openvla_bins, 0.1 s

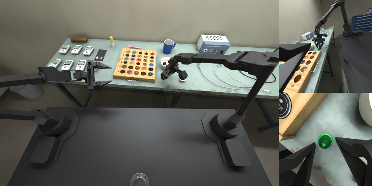R 181 -120 818, -20 39 90, 63 -65 42, 46. L -154 -95 580, 98 -6 17, 8 99 -11, 66. Camera 1493, 0 -55 -84

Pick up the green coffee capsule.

128 129 129 128 128 128 147 128 128 128 128 128 128 255
